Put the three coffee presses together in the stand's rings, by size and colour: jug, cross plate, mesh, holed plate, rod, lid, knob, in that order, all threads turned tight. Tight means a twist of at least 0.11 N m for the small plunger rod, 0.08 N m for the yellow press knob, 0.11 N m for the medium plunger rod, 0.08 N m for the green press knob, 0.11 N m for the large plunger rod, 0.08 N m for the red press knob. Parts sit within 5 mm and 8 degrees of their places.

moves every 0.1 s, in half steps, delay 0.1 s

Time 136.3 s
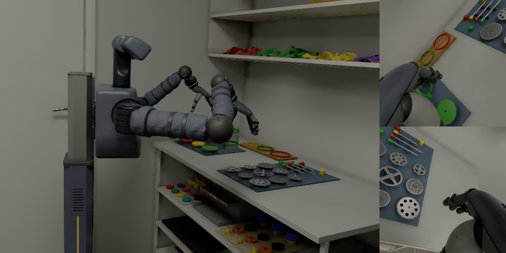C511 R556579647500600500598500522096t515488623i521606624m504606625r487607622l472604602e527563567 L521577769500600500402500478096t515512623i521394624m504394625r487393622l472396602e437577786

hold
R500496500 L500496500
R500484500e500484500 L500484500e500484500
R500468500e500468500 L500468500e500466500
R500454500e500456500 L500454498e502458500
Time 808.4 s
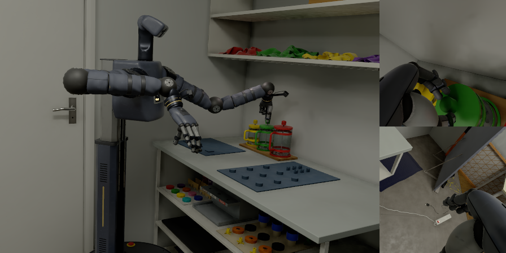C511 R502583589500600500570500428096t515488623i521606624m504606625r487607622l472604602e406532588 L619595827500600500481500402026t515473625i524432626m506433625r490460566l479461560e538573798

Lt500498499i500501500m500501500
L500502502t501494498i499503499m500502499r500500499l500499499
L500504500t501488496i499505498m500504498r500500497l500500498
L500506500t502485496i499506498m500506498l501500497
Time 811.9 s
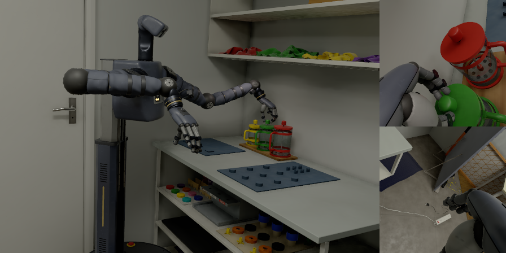C511 R502583589500600500570500428096t515488623i521606624m504606625r487607622l472604602e406532588 L620595827500600501406500535027t514473624i524431625m506432625r490458556l478458551e527570819

L501500498498392500500i500499500m500499500r500503503l501503503
L501500498500390500500t501502500m500498500r500501506l501502505
L500502500500388500500
L502500500500388500500r500501503l500500502
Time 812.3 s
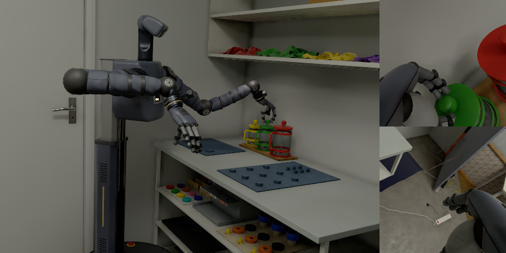C511 R502583589500600500570500428096t515488623i521606624m504606625r487607622l472604602e406532588 L619595827500600500409500458030t515475624i524431625m506431625r490460561l479461555e524580816

L502500500500388500500r500500502l500500502
L501500498500388502500r500500502
L500498498500410502500r500500502
L500496498502454501500r500500502l500500502
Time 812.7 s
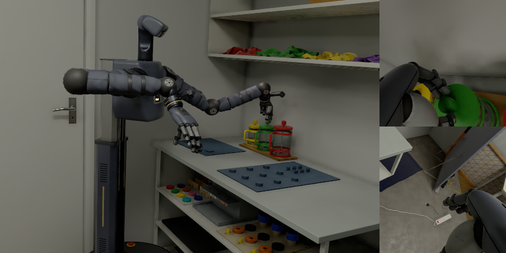C511 R502583589500600500570500428096t515488623i521606624m504606625r487607622l472604602e406532588 L620596827501600499469500405031t515476624i524430625m506430625r490460564l478461557e534577803

Lr500500502
hold
Ll501500501
Lt500496500i500504500m500504500
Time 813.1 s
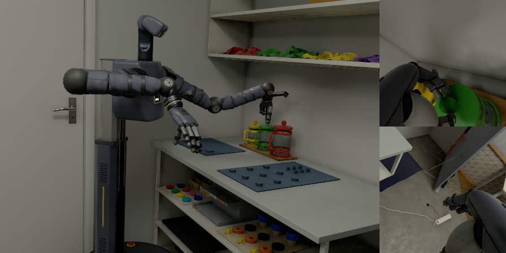C511 R502583590500600500570500428096t515488623i521606624m504606625r487607622l472604602e406532588 L619595827500600500481501402031t515476624i524430625m506430625r490460566l478461559e538573799

hold
Li500504500
Lt500497500i500504500m500504500
Lt500497500i500504500
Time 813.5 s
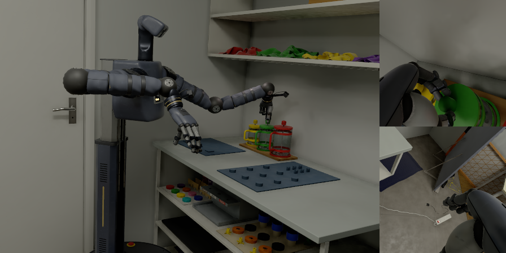C511 R502583589500600500570500428096t515488623i521606624m504606625r487607622l472604602e406532588 L620595827500600500480500402023t515473624i524435625m506434625r490460566l479461559e538573799

Lt500501500i500501500m500501500
L500502500t500496499i499501500r500500499
L500504500t501490497i499503499m500503499r500500497l500500498
Lt501485496i499505498m500505498
L498504500t501487497r500500497l501500497
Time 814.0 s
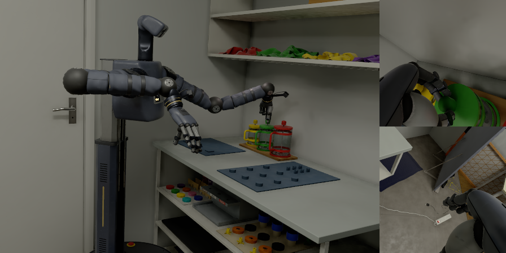C511 R502583589500600500570500428096t515488623i521606624m504606625r487607622l472604602e406532588 L620595827500600500480500402020t515471624i524436625m506436625r490460564l479461558e538573799

Li499506498m500506498r500500497
L500504500r500500497l501499498
L500506502r500500497l500500498
Lr500500497l500500498
hold
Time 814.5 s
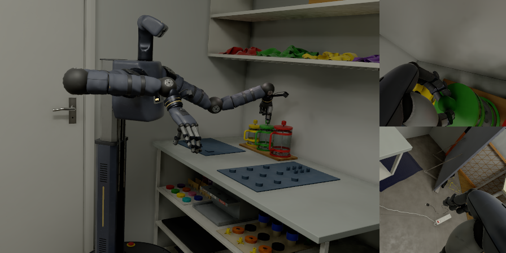C511 R502583589500600500570500428096t515488623i521606624m504606625r487607622l472604602e406532588 L620596827500600500480500402019t515470624i524436625m507436624r490460560l479460555e538573799

L500506502r500499497l500499498
L500508502498516500500
L500508502498552500500
L499506502500582500500r499499499l500499499
L499508502500594502500
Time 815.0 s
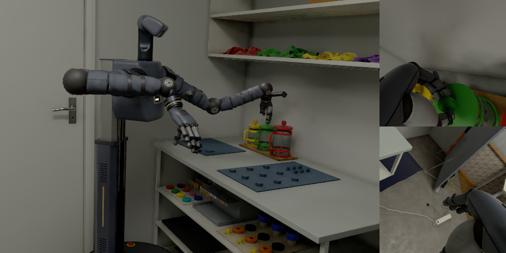C511 R502583589500600500570500428096t515488623i521606624m504606625r487607622l472604602e406532588 L620596827500600500464500407019t516470624i524436625m507436624r490459557l479460552e535576802

L500508500500594502500
L500506500500594500500r500499499l500499499
L500506500500594500500
L500508500500594500500
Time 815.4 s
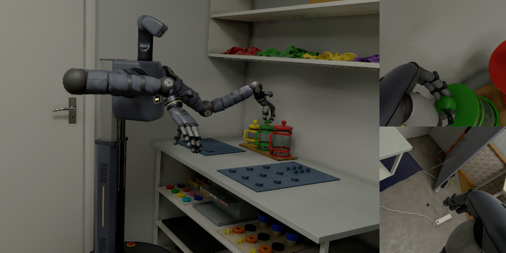C511 R502583589500600500570500428096t515488623i521606624m504606625r487607622l472604602e406532588 L619596827500600500413500451019t516470624i524436625m507437624r490459557l478459552e525581813

L498508500498594500500
L500508502498594500500
L500508502500592500500
L500508500500592500500
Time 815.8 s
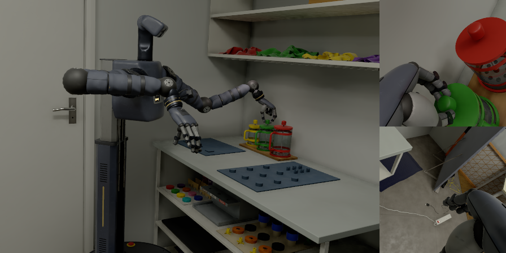C511 R502583589500600500570500428096t515488623i521606624m504606625r487607622l472604602e406532588 L619596827499600500402499519019t516470624i524436625m507437624r490458556l478458551e524575819

L500506500498576500500t499488497r500499500
L500506500498540499500
hold
L498506500500504500500
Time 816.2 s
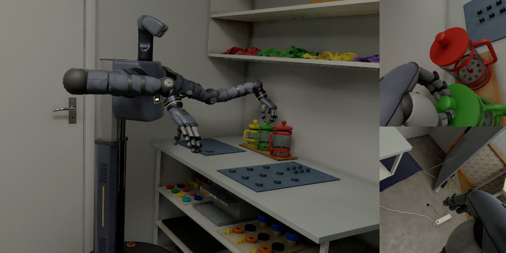C511 R502583589500600500570500428096t515488623i521606624m504606625r487607622l472604602e406532588 L620596827500600500423500564019t515471624i524437625m507437624r490457556l478458551e532563818

hold
hold
L500504500t500493498i500503499m500503499
L500500500t500499500i500501500m500501500
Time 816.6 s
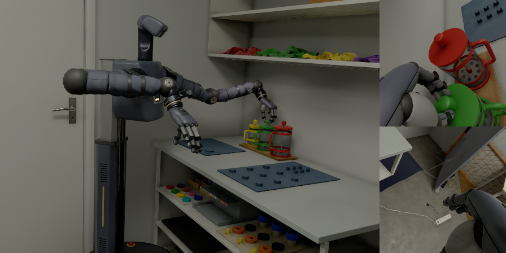C511 R502583589500600500570500428096t515488623i521606624m504606625r487607622l472604602e406532588 L619596827500600500424501565019t515470624i524436625m507436625r490457556l478458551e532563818

Lt500501500i500499500m500499500
L500500500500494500500t500503500i500497500m500497500
L500500500500462500500t500503500i500496500m500496500
L500498502500430500500
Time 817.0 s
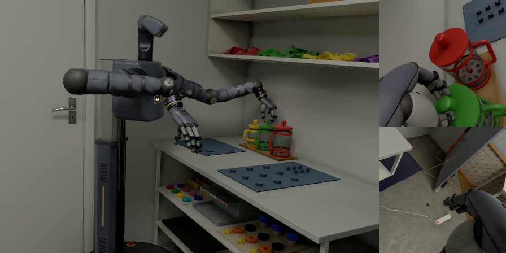C511 R502583589500600500570500428096t515488623i521606624m504606625r487607622l472604602e406532588 L620596827500600500421500561024t515473624i524434625m507434625r490457556l478458551e532564818

L498498500500410500500t500502500i500499500r500500501l500500501e459566508
L500498498500398500500t500502500i500499500m500499500r500501502l501502503
L501500498500390500500m500499500r500502506l501503504
L501500498500390500500i500499500r500501504l500501504
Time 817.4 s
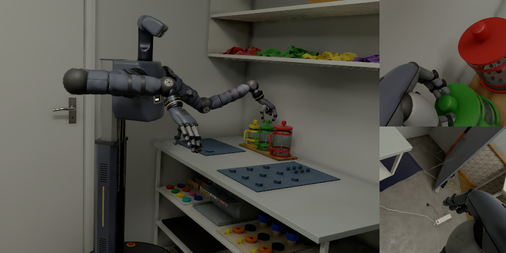C511 R502583589500600500570500428096t515488623i521606624m504606625r487607622l472604602e406532588 L619595827500600500400500496029t515475624i524432625m507431625r490458558l478459553e523577819

L500500498500390500500i500499500l500501502
L502500500500388500500r500500502l500500502
L502500500500388502500
L501500498500388502500r500500502l501500502
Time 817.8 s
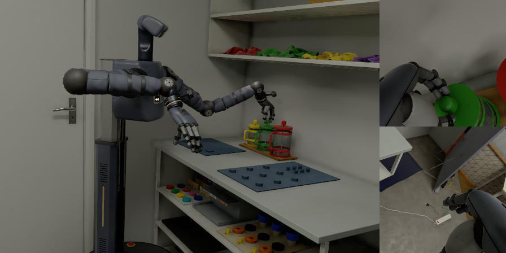C511 R502583589500600500570500428096t515488623i521606624m504606625r487607622l472604602e406532588 L619596828501600499436500423030t515476624i524431625m507431625r490459562l478461556e528580811

L500498498500414502500r500500502
L500498498502458501500r500500502l500500502
Lr500500502l500500502
hold
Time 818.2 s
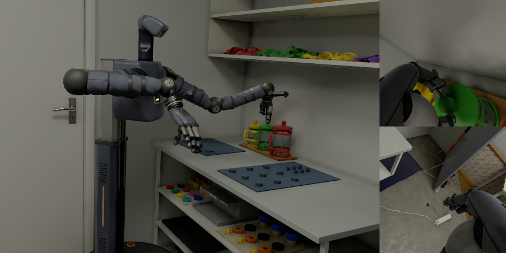C511 R502583589500600500570500428096t515488623i521606624m504606625r487607622l472604602e406532588 L620596827500600500481500402030t515476624i524431625m507431625r490459564l478461558e537573799

Lr500501501
Lt500496500i500504500m500504500r500501501
hold
Lt500496500m500504500
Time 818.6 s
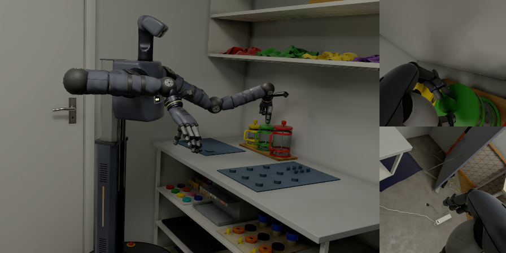C511 R502583589500600500570500428096t515488623i521606624m504606625r487607622l472604602e406532588 L620595827500600501481500402027t515474624i524432625m507432625r490460566l478461560e538573799

Lt500496500i500504500m500505500
Lt500496500
Lt500499500i500499500m499500500
L500504500t501493498i499501500m499501499r500500499l501500499
L500506500t501487496i499503499m499504498r500500497l501500497
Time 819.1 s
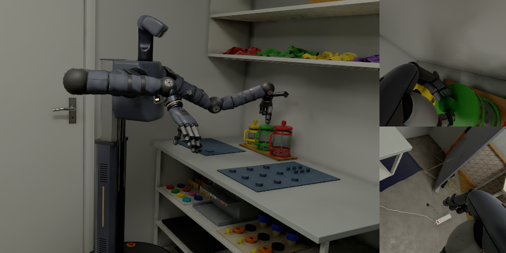C511 R502583589500600500570500428096t515488623i521606624m504606625r487607622l472604602e406532588 L619595827500600500480500402022t515472625i524435625m506436625r490460566l478461560e538573799

L500506500t501487496i499506498m500506497
L500506500t501487497i499507498m500507498r500500497
L500506502t501488497i499507498m500507498r500500497l500500498
L500506502l500500498
Lr500500497l500500498
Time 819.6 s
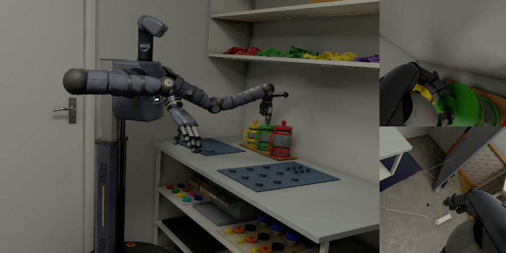C511 R502583589500600500570500428096t515488623i521606624m504606625r487607622l472604602e406532588 L620596827500600501480501402019t515470624i524436625m506437625r490460562l479460556e538573799

Lr500500497l501499498
L500506502498520500500
L500506502498558500500r500499498l500499498
L499506502500584500500
L499506502500592500500
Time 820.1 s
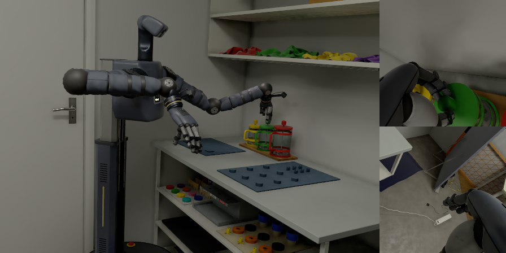C511 R502583589500600500570500428096t515488623i521606624m504606625r487607622l472604602e406532588 L620596827500600500462500408019t515470624i524436625m506437625r491460559l479459553e534577803

L500506502500594500500t500487496m500505498r499499498l500499498
L500506500500594500500
L500506500500594500500
L500506500500594500500r500498499
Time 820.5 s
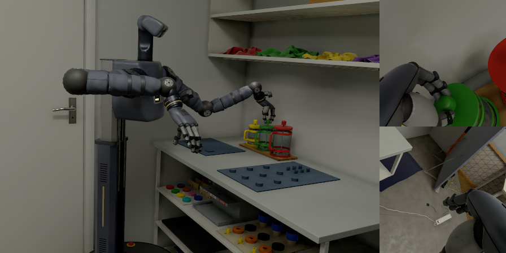C511 R502583589500600500570500428096t515488623i521606624m504606625r487607622l472604602e406532588 L619596827500600500412500453018t515470624i524436625m506437625r490459556l478458551e525581814

L500506500498594500500
L500506500498592500500
L500506500500592500500
L500506500500594500500
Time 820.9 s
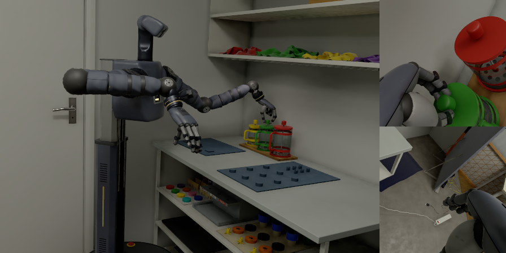C511 R502583589500600500570500428096t515488623i521606624m504606625r487607622l472604602e406532588 L619596827500600500402500520018t515469624i524436625m506437625r490457556l478458551e524575820

L500504500500574500500
L500504498498536500500
hold
L500504500500502500500
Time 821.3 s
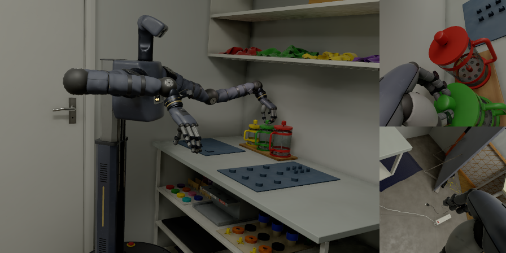C511 R502583589500600500570500428096t515488623i521606624m504606625r487607622l472604602e406532588 L620597827500600500423500564018t514469624i524436625m506437625r490457556l478458551e532563818

L500504500
hold
Lt500494498i500503499m500503499
L500500500t500499500i500500501m500501500
L500498500t500501500i500498500m500498500
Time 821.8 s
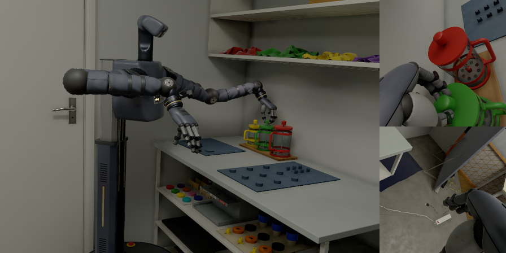C511 R502583589500600500570500428096t515488623i521606624m504606625r487607622l472604602e406532588 L619597827500600500424500565018t514470624i524436625m506437625r490457556l478458551e532563818

L500498500t500502500i500497500m500497500
L500496500500482500500t500503500i500496500m500496500
L500496498500448500500i500497500e469560501
L498496499500422500500i500499500
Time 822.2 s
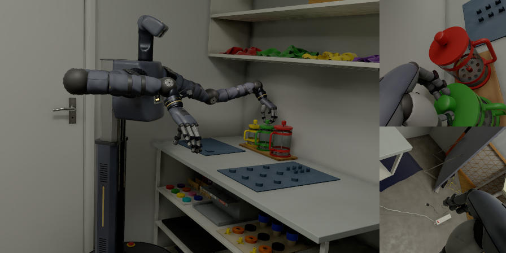C511 R502583589500600500570500428096t515488623i521606624m504606625r487607622l472604602e406532588 L620596827500600500421500561024t514472624i524433625m506434625r490457556l478458551e531565818

L498496500500406500500t500502500m500498500r500501502l500501501e465568492
L500496500500396500500t501502500i500499500r500502506l500502505
L501500498500390500500r500501505l500502504
L501500498500388500500r500501503l501501506
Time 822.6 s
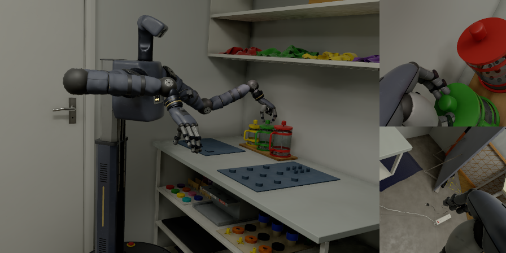C511 R502583589500600500570500428096t515488623i521606624m504606625r487607622l472604602e406532588 L619595827500600500400500498028t514475624i524431625m506431625r490458558l478459552e524579817

L501500498500388500500m500499500r500502504
L502498500500388500500l501500504
L502500500500390502500l500500502
L501500498500394502500r500500502
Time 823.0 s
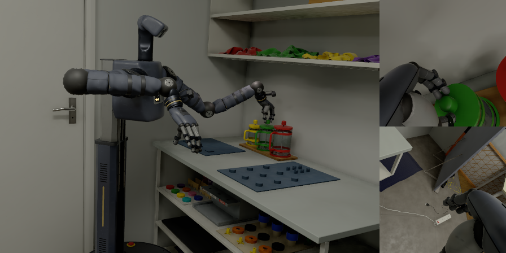C511 R502583589500600500570500428096t515488623i521606624m504606625r487607622l472604602e406532588 L619595827501600499435500424030t515475624i524430625m506430625r490461563l479461558e529581806

L500498498502430501500
Lr500499501
L498498500500496502500r500499501
hold
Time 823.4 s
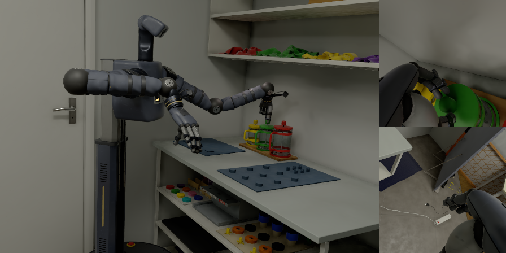C511 R502583589500600500570500428096t515488623i521606624m504606625r487607622l472604602e406532588 L620595827501600500480500402030t515475624i524430625m506430625r490461565l478461559e538574797

Lt500498500i500502500m500503500
Lt500497500i500504500m500504500
Lm500504500
L500500500t500497500i500504500m500504500
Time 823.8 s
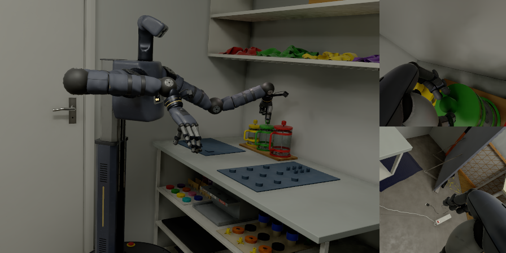C511 R502583589500600500570500428096t515488623i521606624m504606625r487607622l472604602e406532588 L619595827500600500481500402027t515474624i524432625m506432625r490460566l478461559e538574797

Li500504500m500504500
Lt500497500i500504500m500504500
Lt500499500i499500500m501500500
L500502500t500493498i499502499m500501499r500500498l500500499
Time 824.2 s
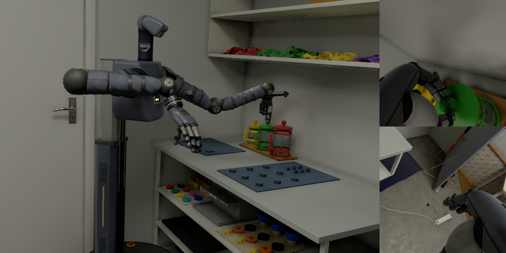C511 R502583589500600500570500428096t515488623i521606624m504606625r487607622l472604602e406532588 L619595827500600500481500402021t515472624i524436625m506436625r490460566l478461559e538574797

L500504500t501488497i499504498m500504498r500500497l501500497
Lt501488497i499505498
Lt501488497i499507498m500506498r500500497
L500504502r500500497l501500498
L500506502l500500498
Lr500500497l500500498
Ll500500498
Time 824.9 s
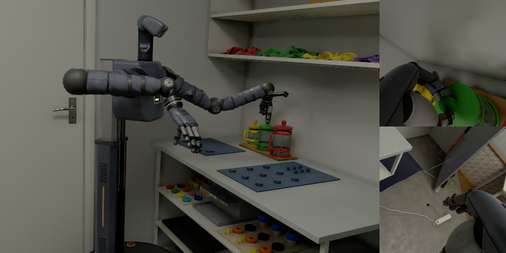C511 R502583589500600500570500428096t515488623i521606624m504606625r487607622l472604602e406532588 L619595827500600500480500402018t515470624i523437625m506437624r490460561l479460555e538574797

Lr500499497l500499498
L500506502500504500500
L500508502500534500500
L500508502499570502500r499499499l500499498
L500506502499588502500
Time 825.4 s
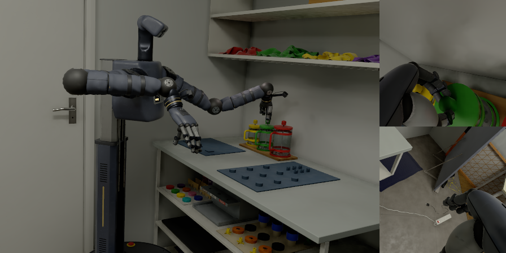C511 R502583589500600500570500428096t515488623i521606624m504606625r487607622l472604602e406532588 L619595827501600500471500404018t515470624i523437625m506437624r491459558l479459553e536576799

L500508502500594500500
L500508500500594500500r500499499
L500506500500594500500
L500508500500594500500
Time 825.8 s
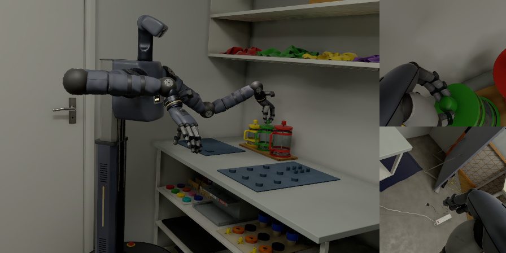C511 R502583589500600500570500428096t515488623i521606624m504606625r487607622l472604602e406532588 L619595827500600500417500444018t515470624i523437625m506438624r490458557l478459551e527582809

L500508500498594500500
L500506500498594500500
L500508500500594500500
L500508500500594500500
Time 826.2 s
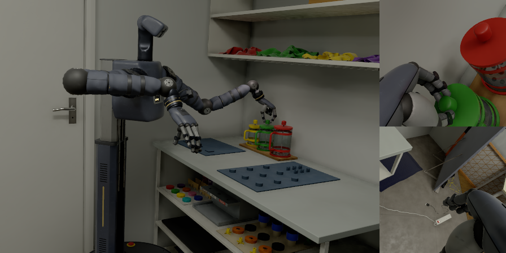C511 R502583589500600500570500428096t515488623i521606624m504606625r487607622l472604602e406532588 L619595827499600500400499510018t515470624i523437625m506438624r490458556l478459551e525577817

L500506500498590500500
L500506500498558500500
L498506500500522500500
hold
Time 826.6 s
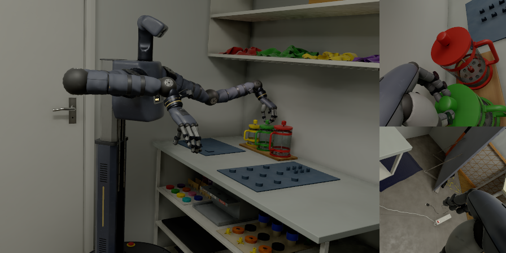C511 R502583589500600500570500428096t515488623i521606624m504606625r487607622l472604602e406532588 L620596827500600500423500563018t515470624i523437625m506438624r490458556l478459551e532564817

L498506500500502500500
L500506500
hold
Lt500490498i500505499m500504499r500499500
L500504500t500496499i500502499m500501499
